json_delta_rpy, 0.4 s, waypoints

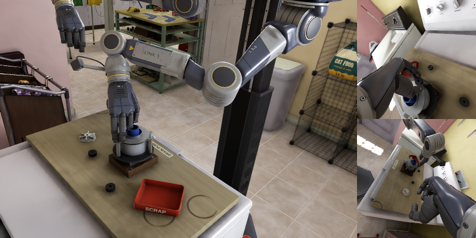R 480 -327 273, 0 0 -100, 22 98 0, 16, tips 17 25 107, 17 68 108, 6 43 74, -10 40 66, -22 39 60. L 555 1 143, 0 0 -100, -46 -89 0, 19, tips 15 -29 124, 24 -64 125, 7 -63 125, -10 -43 57, -22 -41 51. Base. Camera 913 550 567, -64 -59 -49, -71 70 7

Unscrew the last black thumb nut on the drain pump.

{"right": {"position": {"x": -0.1, "y": 0.6, "z": 0.2}, "rotation": {"roll": -0.1, "pitch": 0.0, "yaw": 0.0}, "thumb": {"thumb_x": 0.0, "thumb_y": -0.6, "thumb_z": 0.0}, "index": {"index_x": -0.5, "index_y": -0.6, "index_z": -0.2}, "middle": {"middle_x": -0.3, "middle_y": 0.1, "middle_z": 0.4}, "ring": {"ring_x": 0.2, "ring_y": 0.1, "ring_z": -0.4}, "little": {"little_x": 0.3, "little_y": -0.4, "little_z": 0.0}}, "left": {"position": {"x": 0.6, "y": 0.3, "z": 2.0}, "rotation": {"roll": -0.4, "pitch": -0.1, "yaw": -33.5}, "grip": 0.29, "thumb": {"thumb_x": 0.0, "thumb_y": 4.6, "thumb_z": 0.2}, "index": {"index_x": 0.2, "index_y": -4.7, "index_z": 0.2}, "middle": {"middle_x": 0.0, "middle_y": -5.0, "middle_z": 0.2}, "ring": {"ring_x": 0.0, "ring_y": 0.0, "ring_z": -1.3}, "little": {"little_x": 0.5, "little_y": 0.4, "little_z": 0.4}}, "base": {"forward": 0.4, "left": 0.4, "turn_left": 0.0}}
